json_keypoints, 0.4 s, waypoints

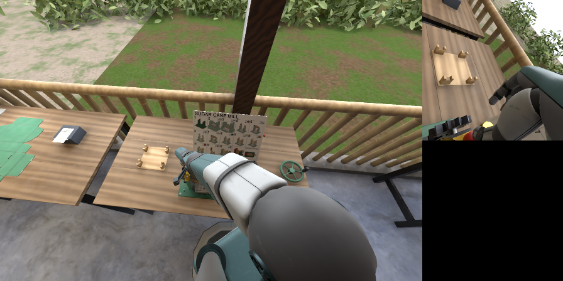R 8 544 991, 0 7 -100, -7 100 7, 27, tips 15 18 124, 15 76 125, 6 44 74. Base. Head 60 57. Camera -25 232 1628, 27 47 -84, 86 -50 0
{"arm": {"points": [8.6, 536.3, 1110.4, 9.8, 521.2, 989.1, 6.6, 567.8, 992.2], "thumb": [15.4, 17.7, 123.8], "index": [15.4, 75.6, 125.4], "middle": [5.8, 43.6, 74.0]}, "base": [0.0, 0.0, 0.000], "head": [1.045, 0.999]}

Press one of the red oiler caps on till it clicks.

{"arm": {"points": [9.0, 536.7, 1096.8, 10.0, 520.7, 975.6, 6.8, 567.8, 978.6], "thumb": [15.1, 17.3, 124.0], "index": [15.3, 75.6, 125.3], "middle": [5.9, 43.1, 73.2]}, "base": [0.1, 0.0, 0.000], "head": [1.044, 0.999]}
